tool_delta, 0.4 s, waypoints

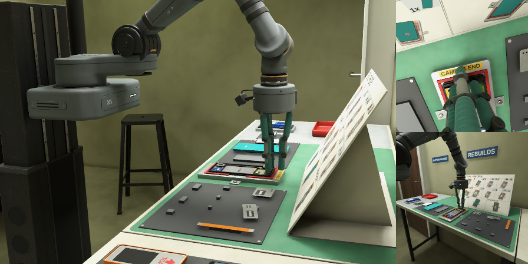R 180 323 1055, 1 100 0, 17 0 -99, 23. Base. Camera 358, -1 22 98, 100 3 0

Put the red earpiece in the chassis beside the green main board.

R500500501500500500515
